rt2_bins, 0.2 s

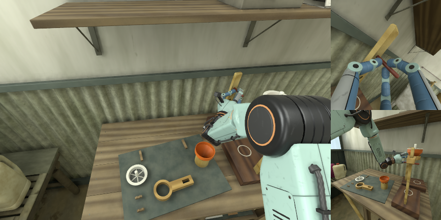R 693 70 318, 92 -34 21, -37 -92 16, 12, tips 0 -18 147, 11 5 146, -11 6 146. Base. Head 16 43. Camera 52 233 738, 70 20 -68, 28 -96 0

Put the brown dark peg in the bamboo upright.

0 131 130 128 128 128 128 255 128 128 128 128 128 128 128 128 128 128 128 128 128 128
